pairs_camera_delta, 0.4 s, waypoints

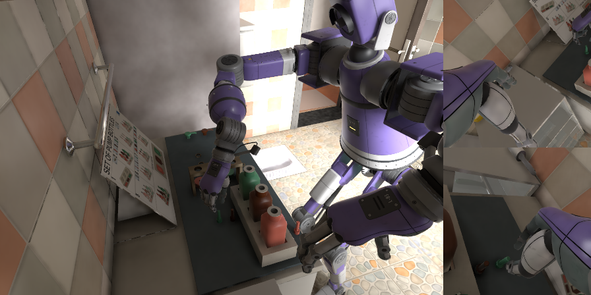R -11 168 790, 5 81 58, -55 50 -66, 13, tips 15 27 125, 15 67 125, 6 43 74, -10 40 66. L 187 160 408, 5 82 57, 100 0 -8, 96, tips 15 12 123, 21 -106 124, 4 -106 125, -13 -107 122. Base. Camera 1497, -5 -82 -57

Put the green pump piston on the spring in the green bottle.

R: position x=+0 y=+8 z=+6 rotation rx=-0.1 ry=+0.1 rz=+0.2 grip=-2 thumb thumb_x=+0 thumb_y=+2 thumb_z=+0 index index_x=+0 index_y=-1 index_z=+0 middle middle_x=+0 middle_y=+0 middle_z=-1 ring ring_x=+0 ring_y=+0 ring_z=-1 | L: position x=+1 y=-1 z=+0 rotation rx=+0.1 ry=-0.4 rz=-0.2 | base forward=+0 left=+0 turn_left=+0.0
